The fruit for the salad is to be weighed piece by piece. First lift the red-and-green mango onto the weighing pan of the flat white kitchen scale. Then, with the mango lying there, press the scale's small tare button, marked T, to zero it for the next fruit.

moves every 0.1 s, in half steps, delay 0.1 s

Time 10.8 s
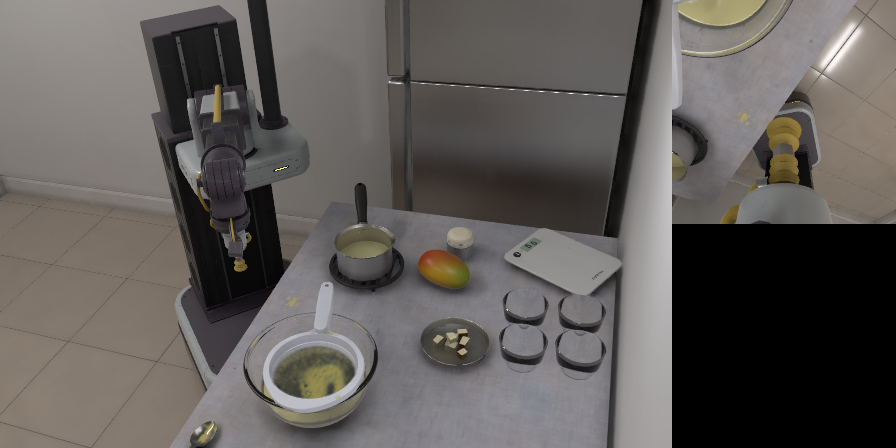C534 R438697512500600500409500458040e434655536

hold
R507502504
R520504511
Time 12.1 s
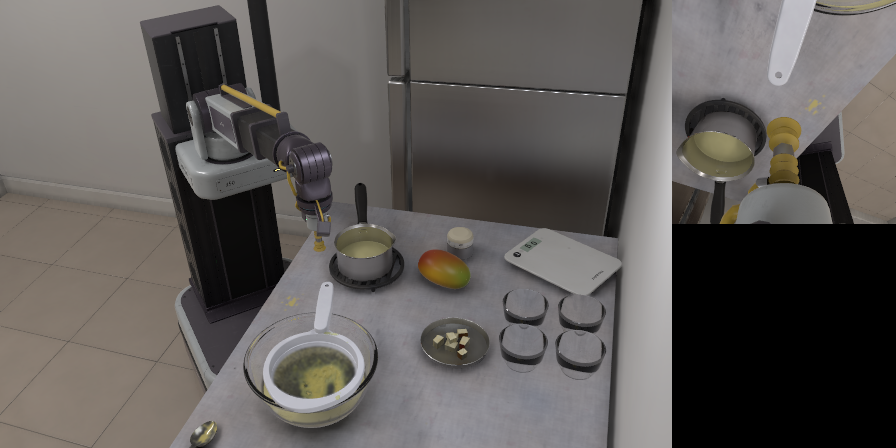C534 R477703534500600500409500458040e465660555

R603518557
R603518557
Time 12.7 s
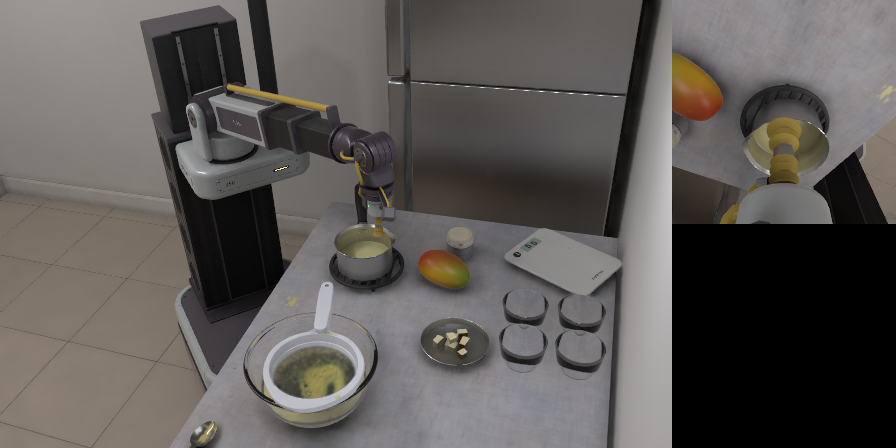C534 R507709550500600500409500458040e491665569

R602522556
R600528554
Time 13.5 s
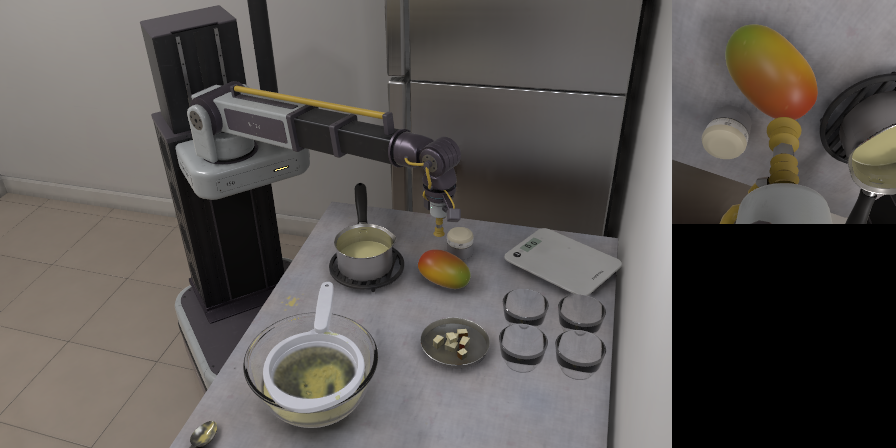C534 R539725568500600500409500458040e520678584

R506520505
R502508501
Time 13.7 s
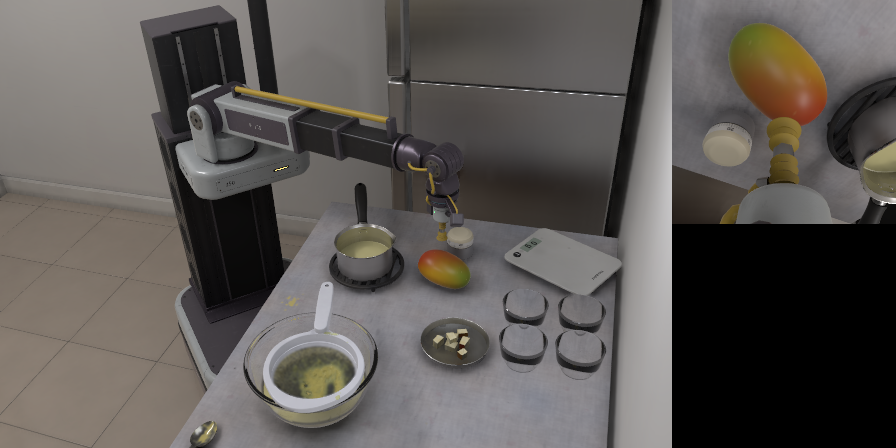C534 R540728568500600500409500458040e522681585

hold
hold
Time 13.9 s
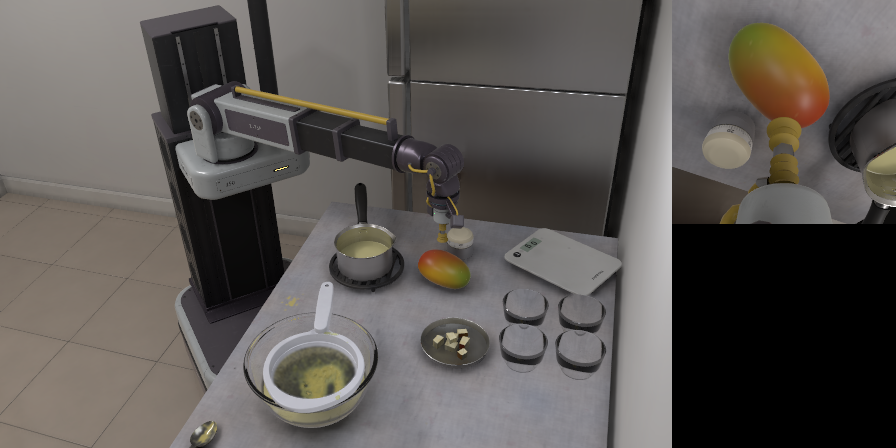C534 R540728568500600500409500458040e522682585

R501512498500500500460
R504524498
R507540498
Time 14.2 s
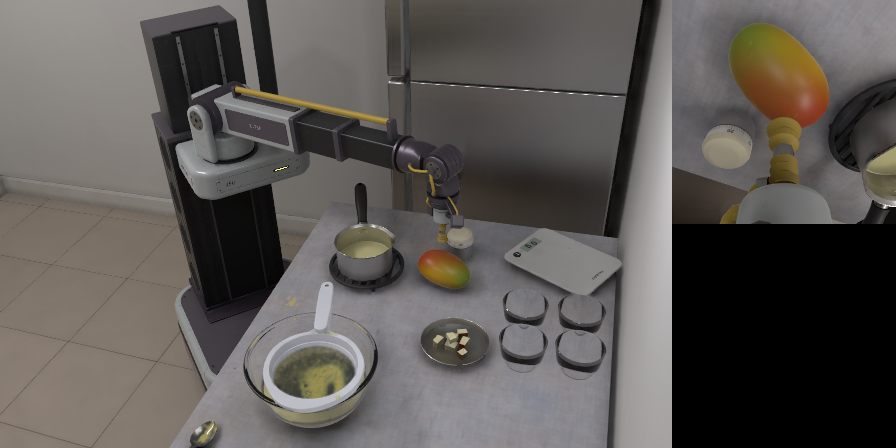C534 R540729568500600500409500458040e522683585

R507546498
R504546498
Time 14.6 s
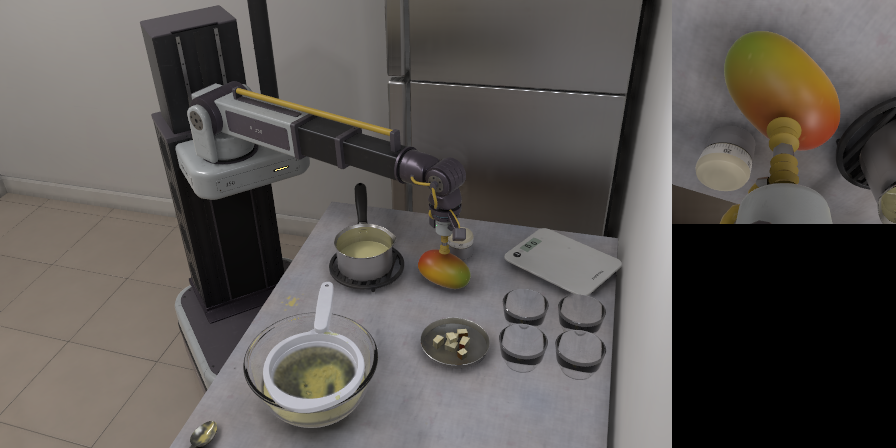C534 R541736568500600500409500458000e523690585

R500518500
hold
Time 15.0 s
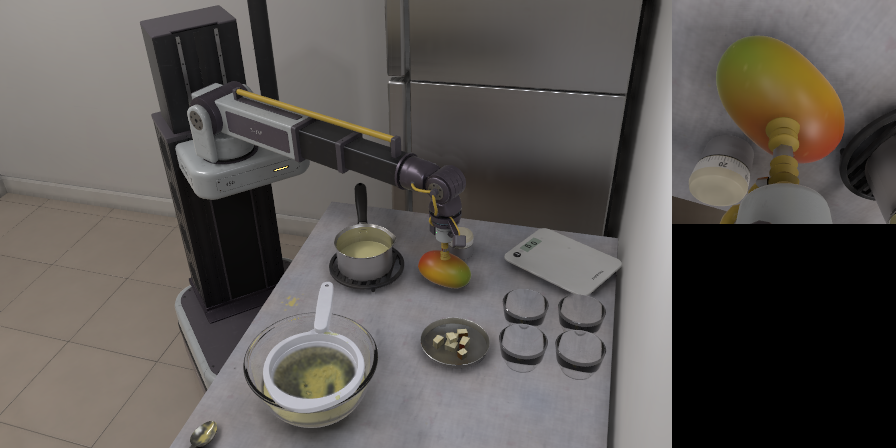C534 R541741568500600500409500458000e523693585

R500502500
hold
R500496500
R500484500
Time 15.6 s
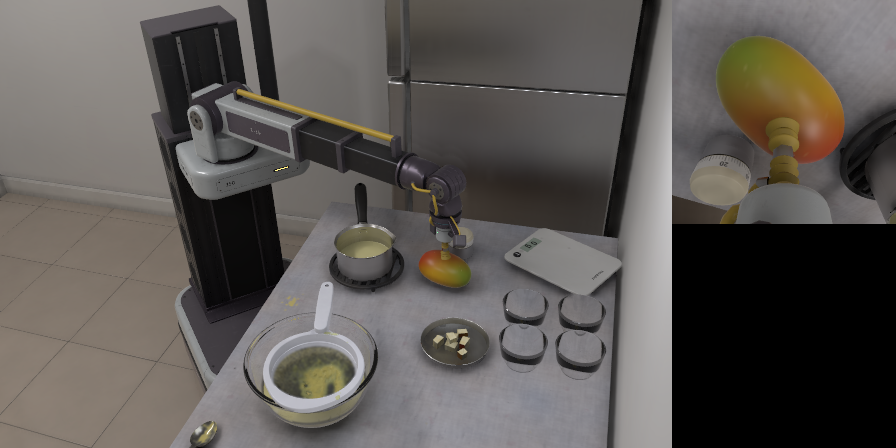C534 R542739568500600500409500458000e523692585

R532428503
R564436504
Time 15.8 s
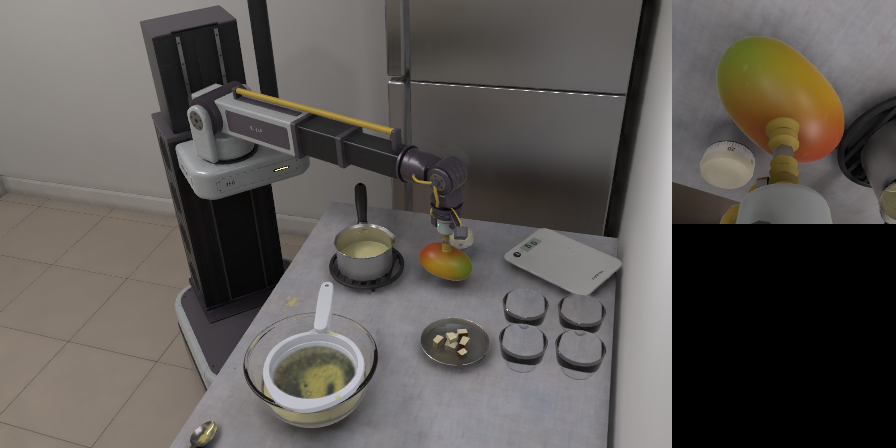C534 R543733568500600500409500458000e524688585

R594456505
R611478506
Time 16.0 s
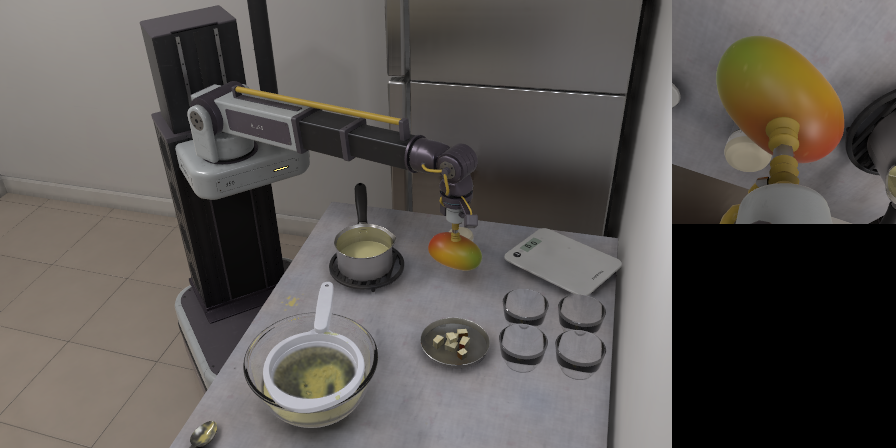C534 R550727569500600500409500458000e529682585

R616492507
R619498507
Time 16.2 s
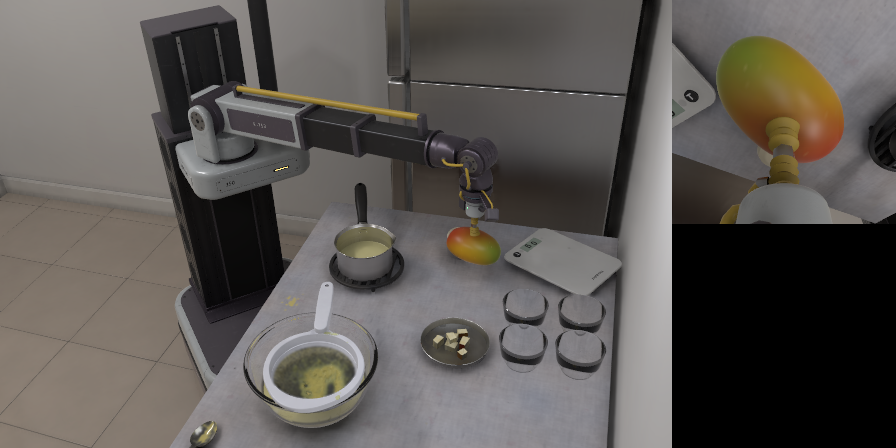C534 R561726569500600500409500458000e538680585

R616500507
R613498508
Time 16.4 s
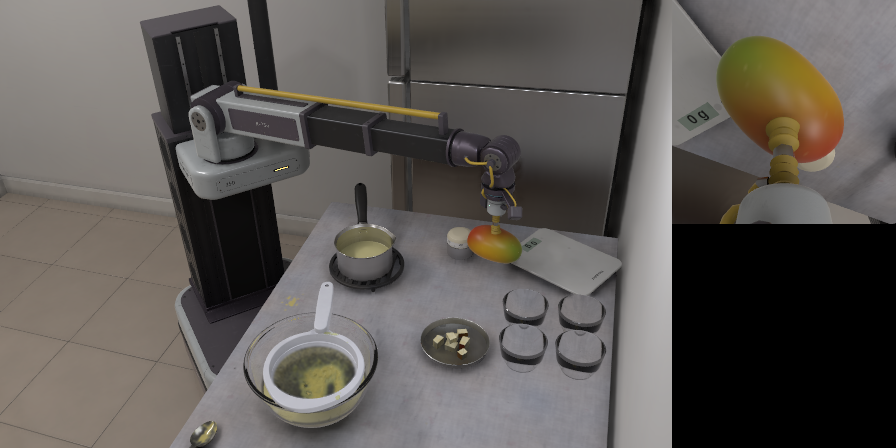C534 R572726570500600500409500458000e550680585

R616498507
R616496507
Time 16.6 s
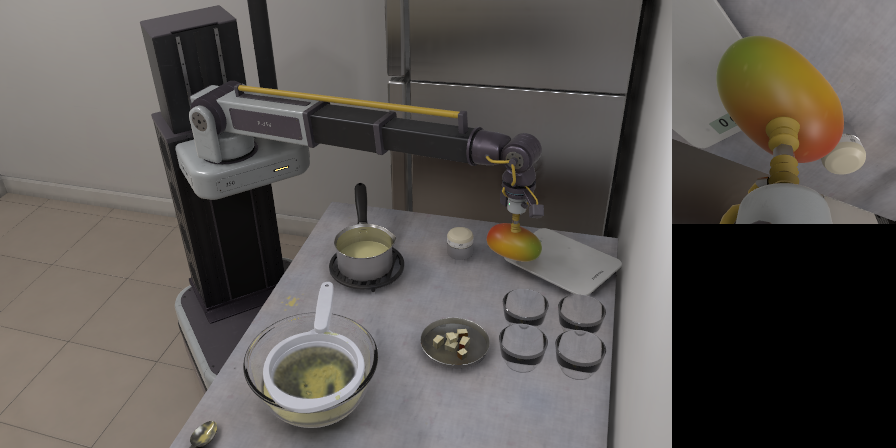C534 R583726571500600500409500458000e560680585

R611498506
R603500507
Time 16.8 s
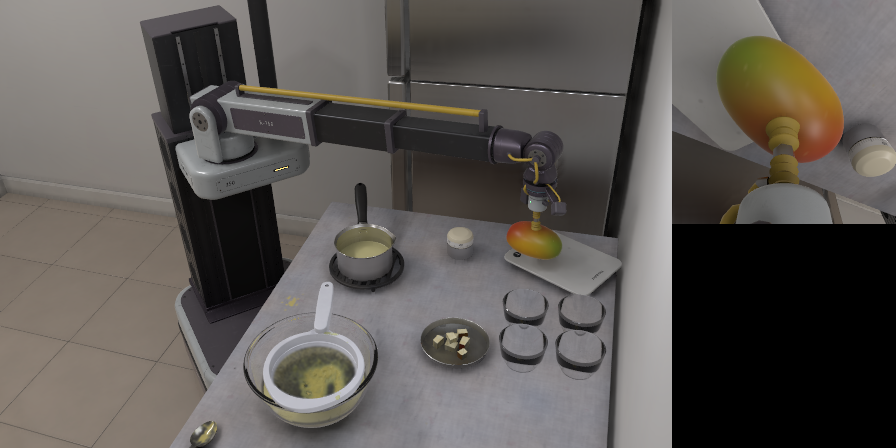C534 R595726571500600500409500458000e571680585

R586508506
R570522503
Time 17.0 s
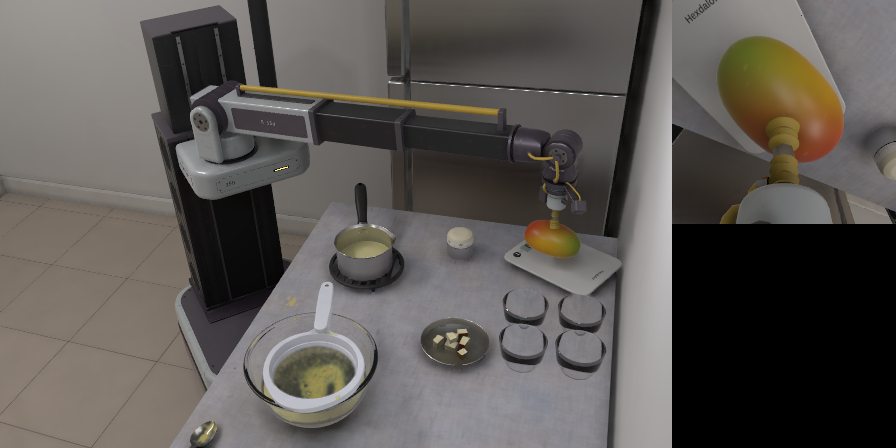C534 R605727572500600500409500458000e581680585

R549534504
R527538502
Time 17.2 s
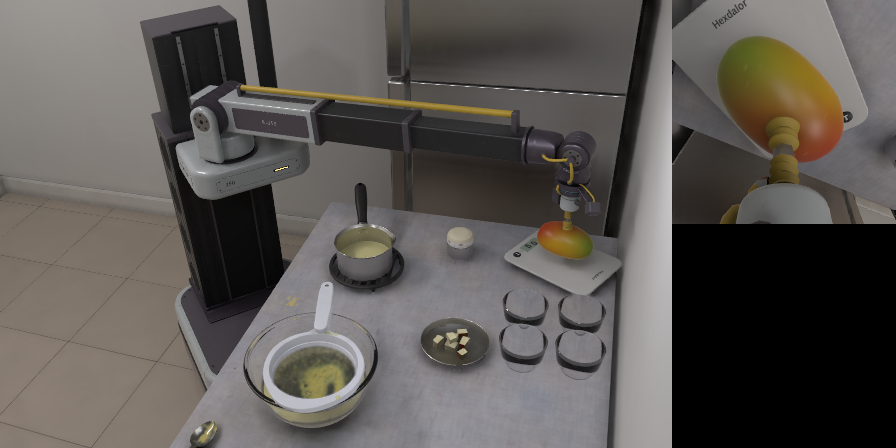C534 R610728572500600500409500458000e588682585

R512532502
R503522500
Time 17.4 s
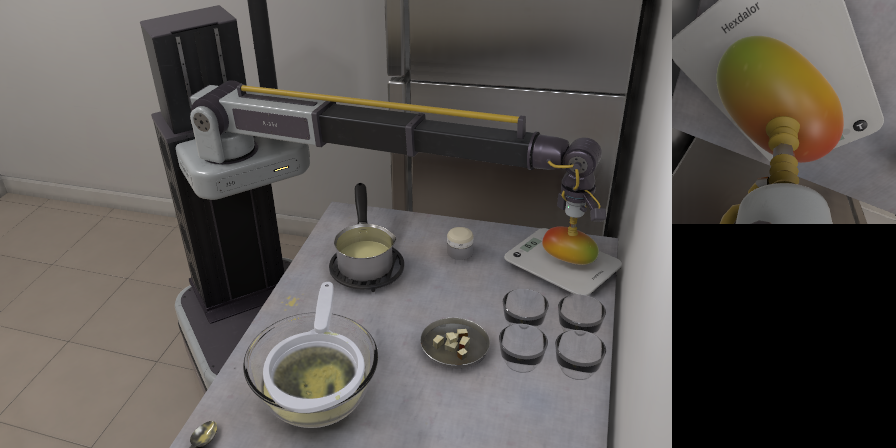C534 R613733573500600500409500458000e591685585

R500512500
hold
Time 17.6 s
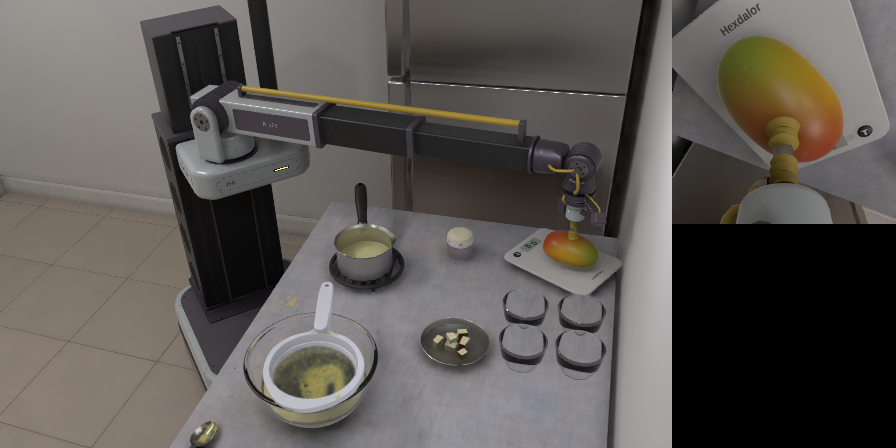C534 R614735573500600500409500458000e592688585

hold
R500500500
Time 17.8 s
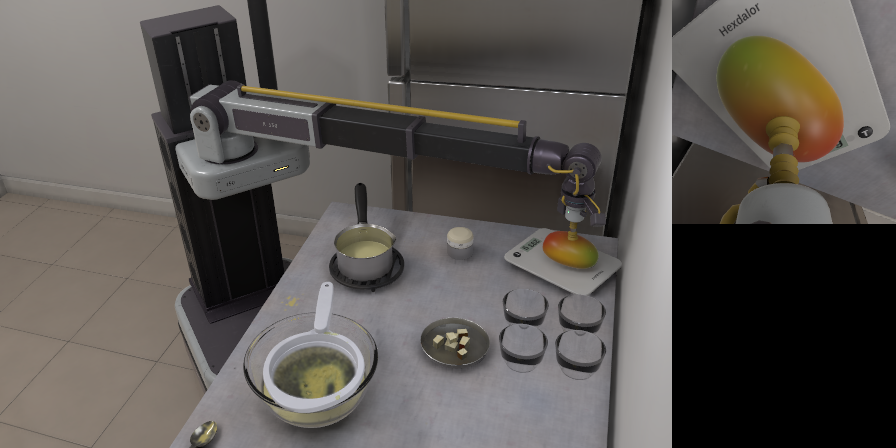C534 R613736573500600500409500458000e592688585

hold
R500502500500500500530
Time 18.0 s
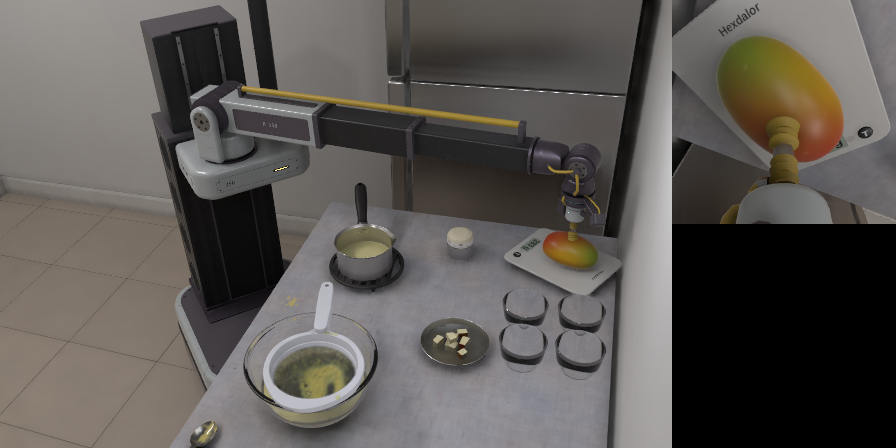C534 R613736573500600500409500458000e592688585

hold
hold
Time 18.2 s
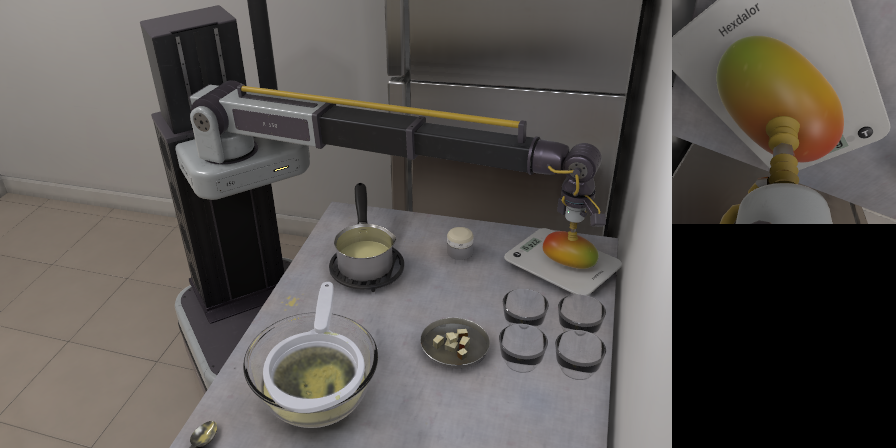C534 R613736573500600500409500458000e592688585

hold
hold
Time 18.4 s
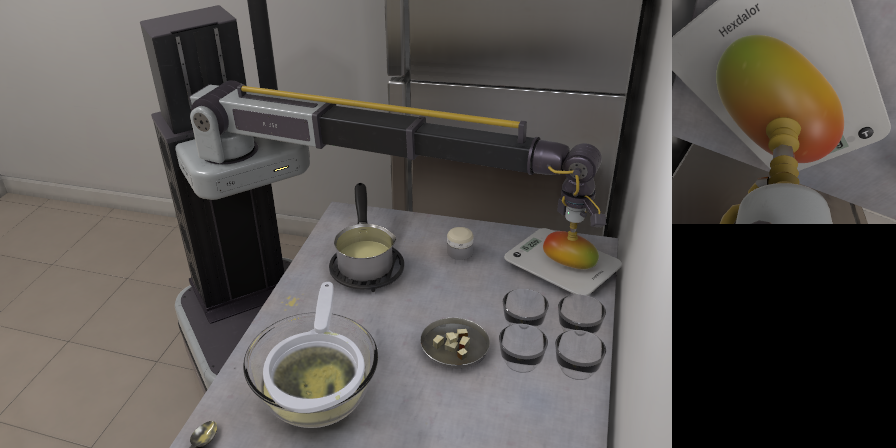C534 R614736573500600500409500458040e592688585

R500500500
hold
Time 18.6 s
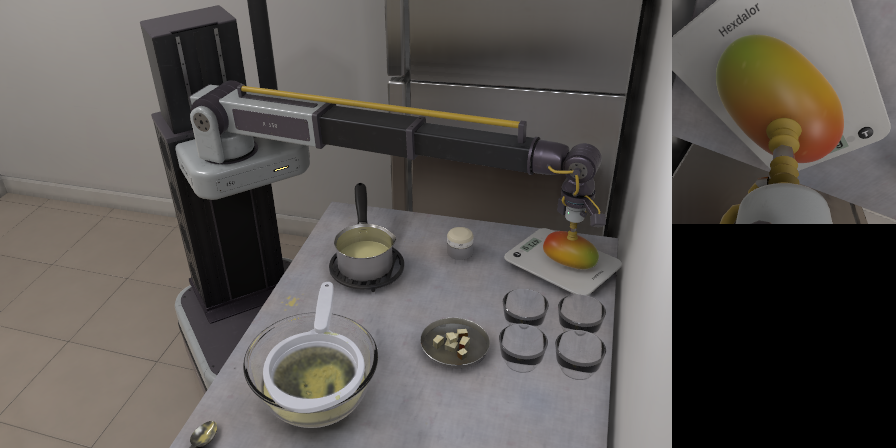C534 R614736573500600500409500458040e592688585

hold
R497488500
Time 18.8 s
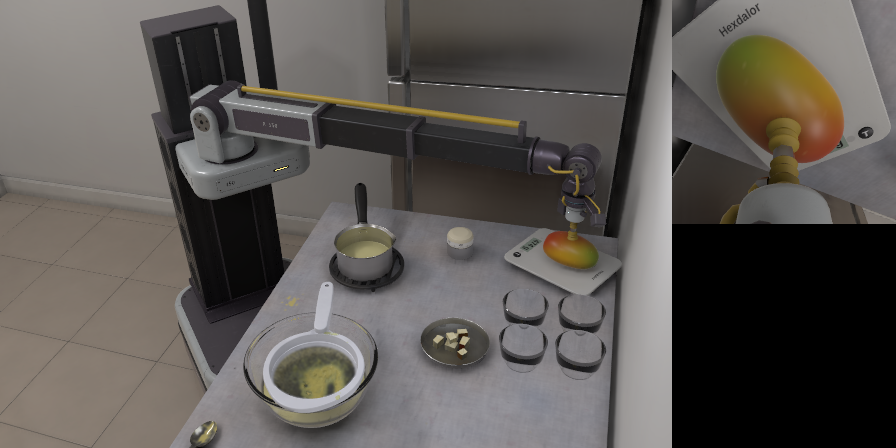C534 R614736573500600500409500458040e592688585

R492476504
R468466510
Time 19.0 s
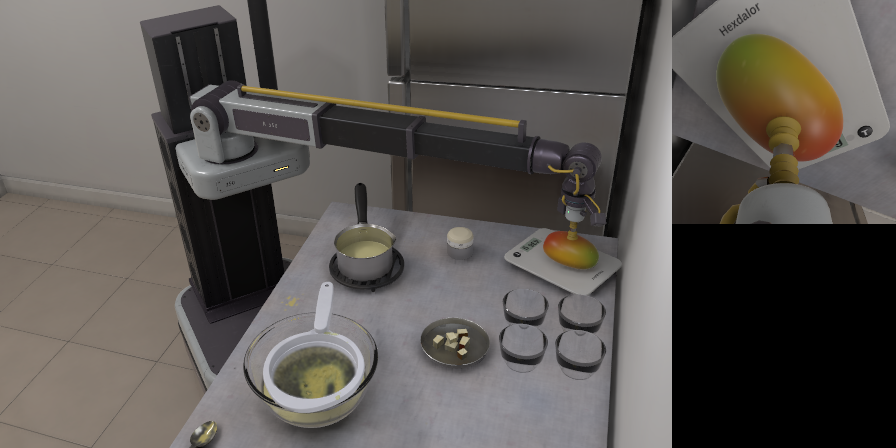C534 R613735573500600500409500458040e592688585

R441466521
R415480531
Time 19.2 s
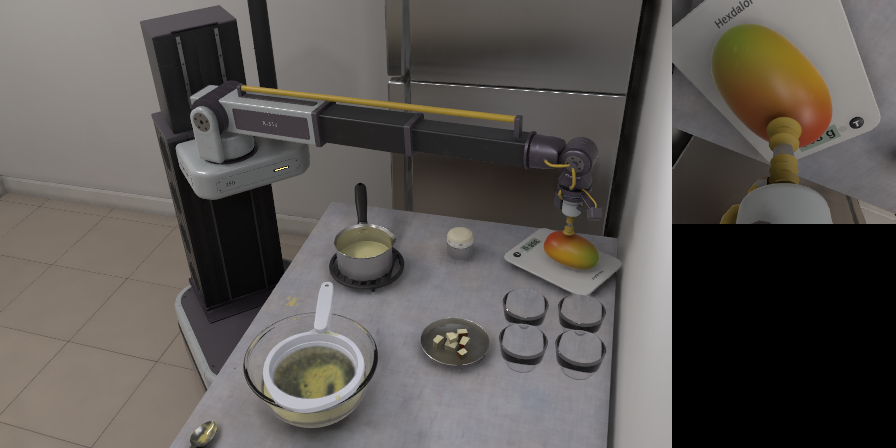C534 R610731574500600500409500458040e590685586

R403502536
R405530533
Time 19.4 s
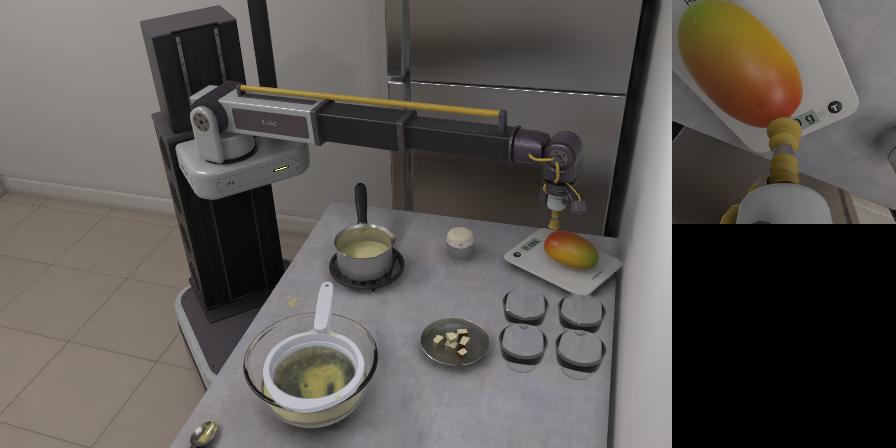C534 R601730577500600500409500458040e582683589

R420548527
R445556519
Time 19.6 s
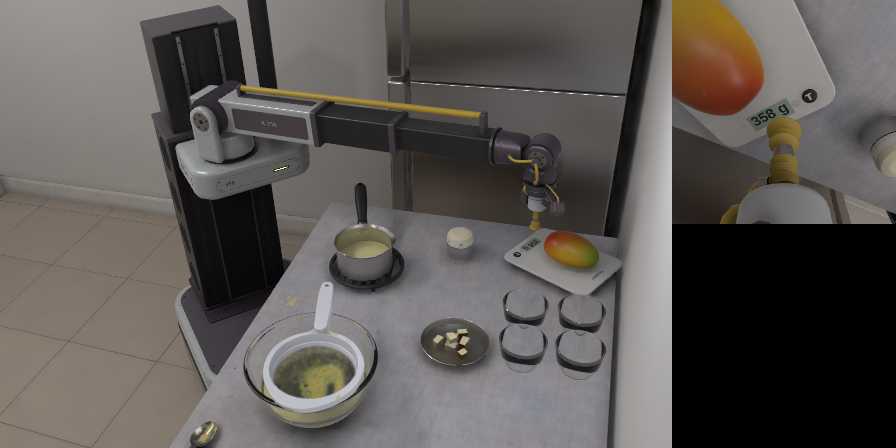C534 R594732580500600500409500458040e573685592

R469554513
R485542506
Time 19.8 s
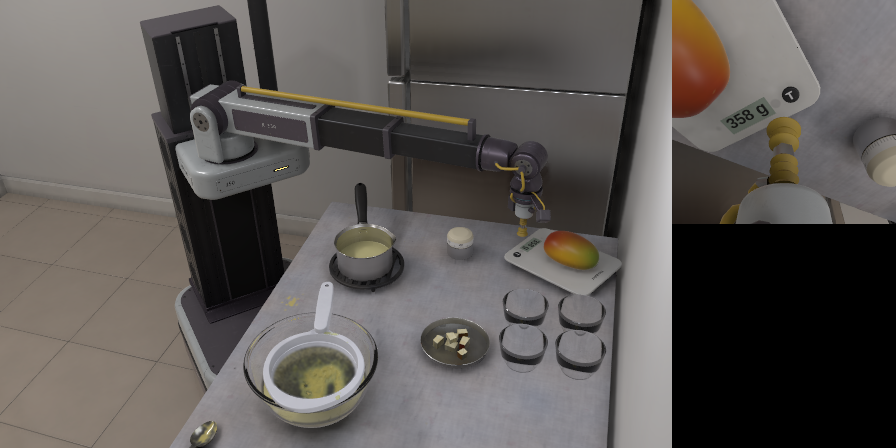C534 R587738582500600500409500458040e566690595

R493530502
R497514500
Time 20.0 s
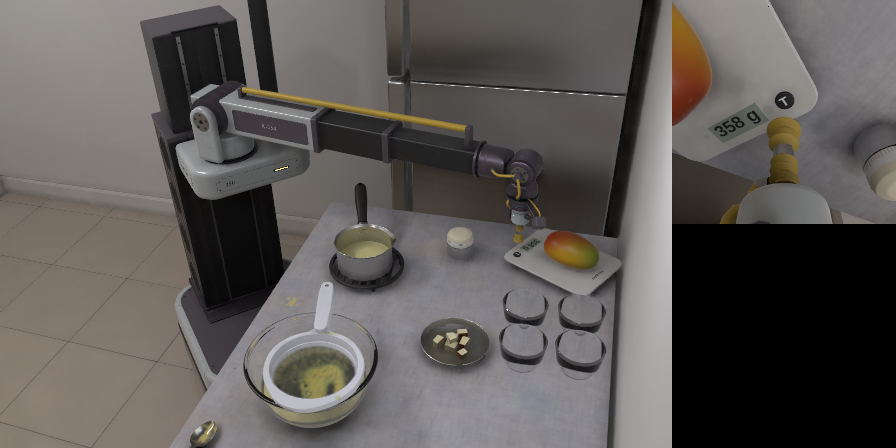C534 R586743582500600500409500458040e565694595

hold
hold
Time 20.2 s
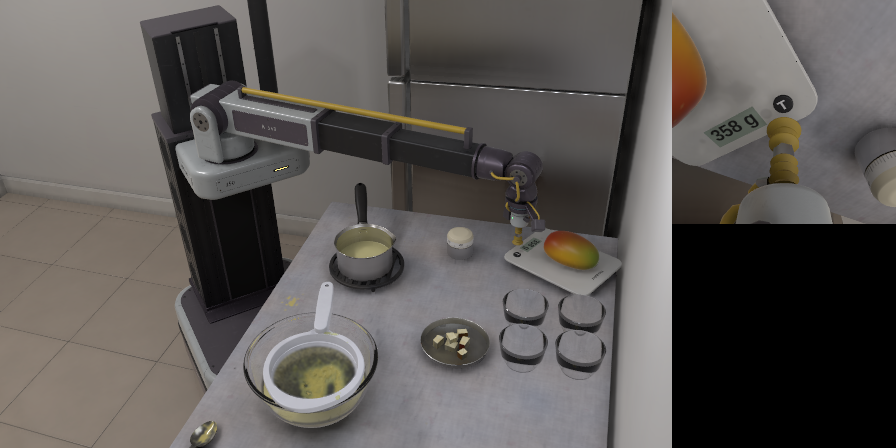C534 R586744583500600500409500458040e564695595

hold
R500510500
R500522500
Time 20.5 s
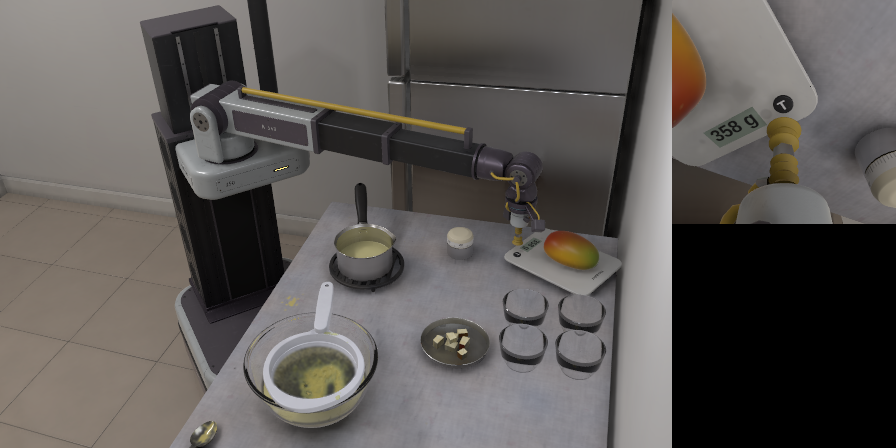C534 R586744583500600500409500458040e564696595

R501536498
R501540498
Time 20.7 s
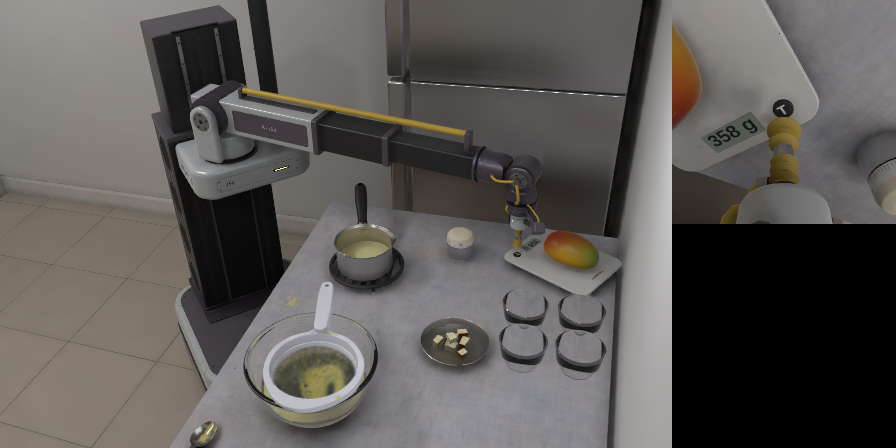C534 R586747583500600500409500458040e564697595

R500536500
R500530500
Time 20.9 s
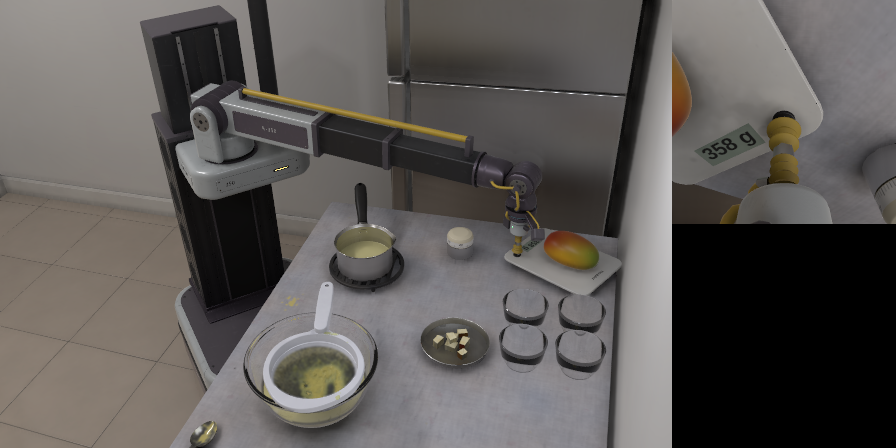C534 R586751582500600500409500458040e565701595

R500522500
R500514500
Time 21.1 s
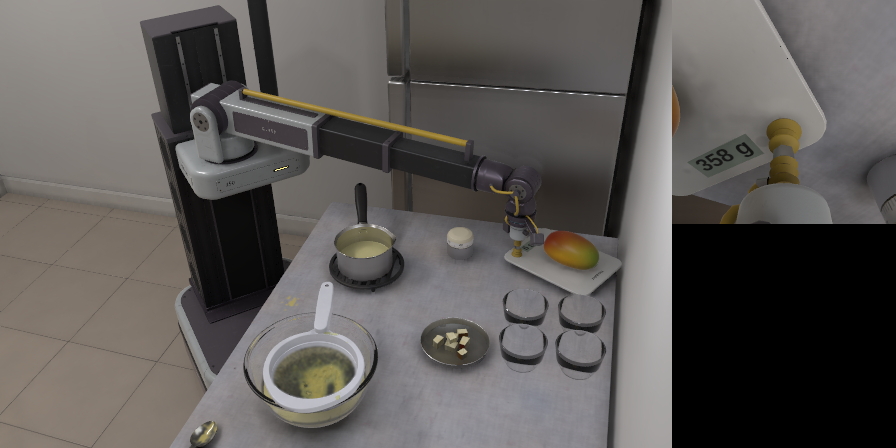C534 R586753582500600500409500458040e565703595

R500508500
hold
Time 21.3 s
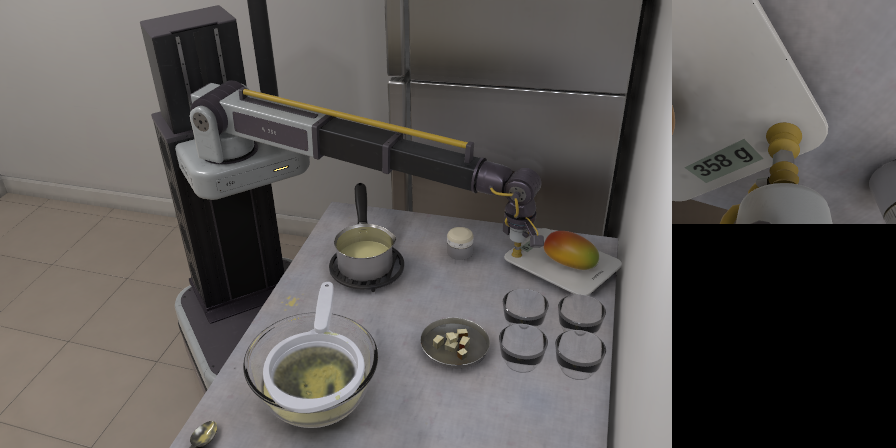C534 R586754582500600500409500458040e565705595

hold
R500492500
R500478500
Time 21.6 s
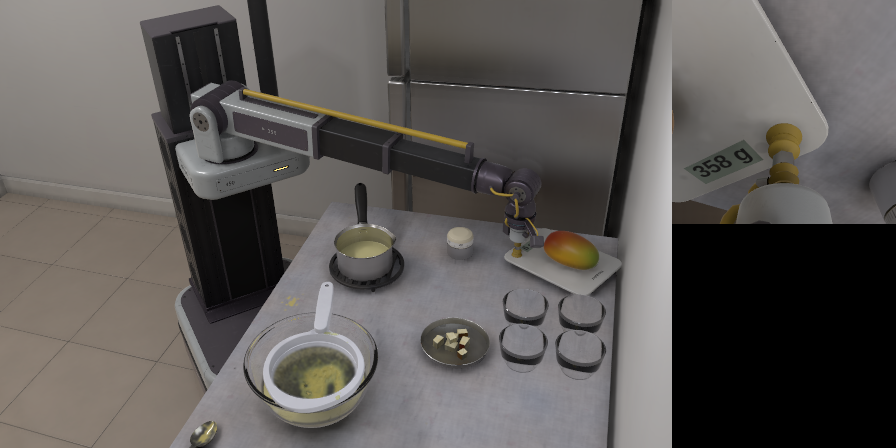C534 R586754582500600500409500458040e565705595

R499452502
R497430503
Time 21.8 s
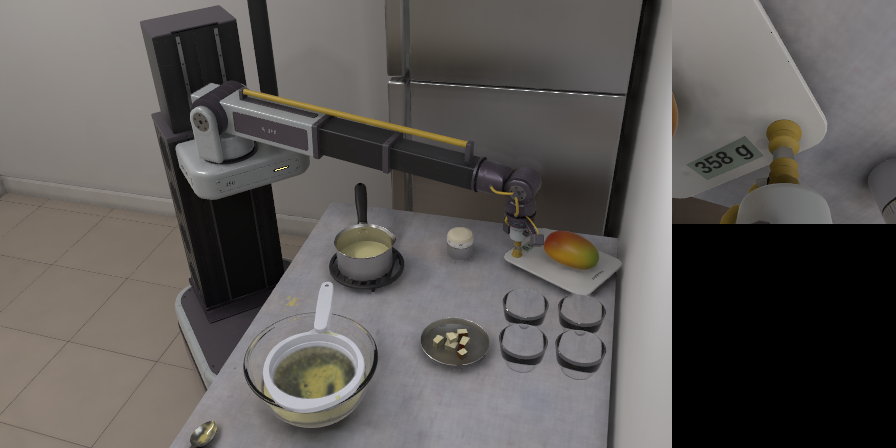C534 R586753582500600500409500458040e565703595

R491410511
R483402520
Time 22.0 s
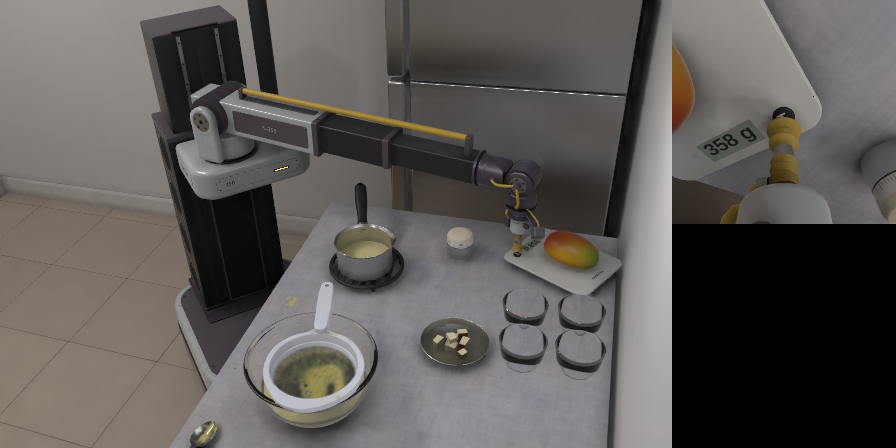C534 R586749582500600500409500458040e564698596

R474408528
R469422534
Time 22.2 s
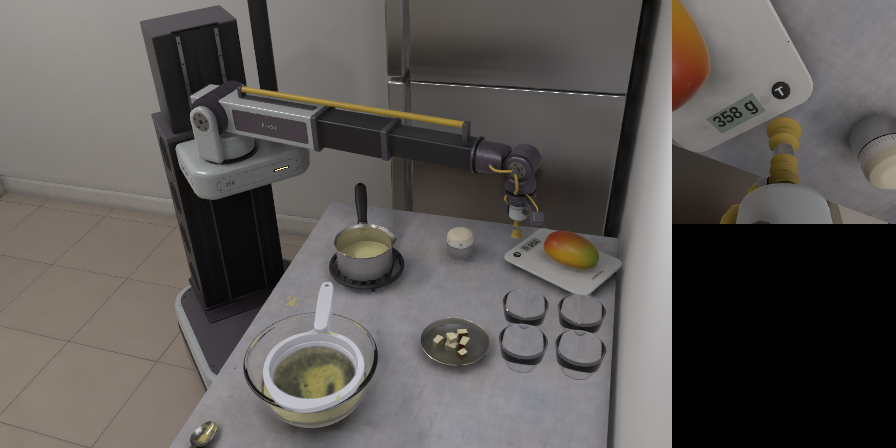C534 R585737584500600500409500458040e563690597

R469440534
R473456532
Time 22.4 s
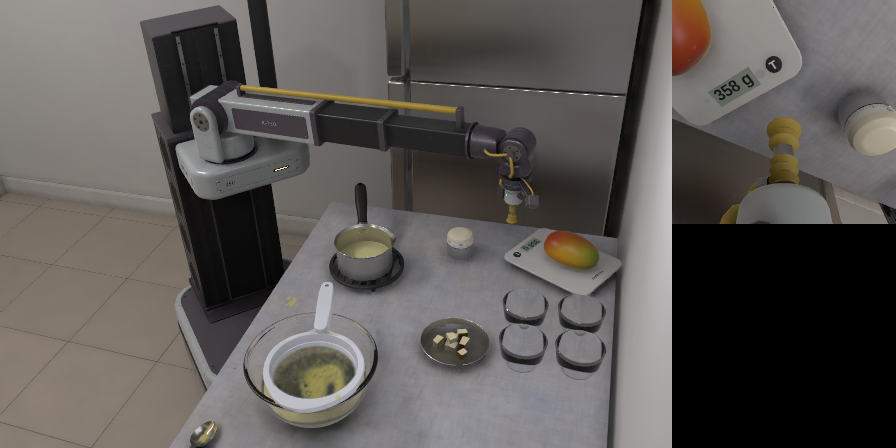C534 R582729587500600500409500458040e560683600

R480472525
R486484517
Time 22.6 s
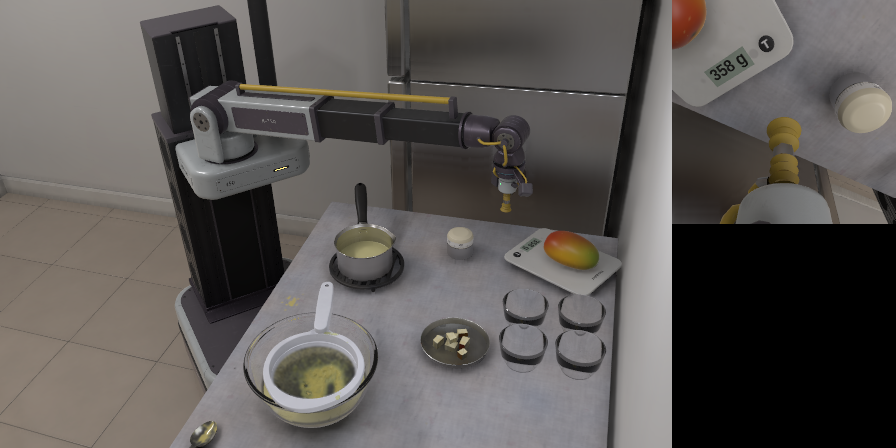C534 R579724591500600500409500458040e557678603

R492492506
hold
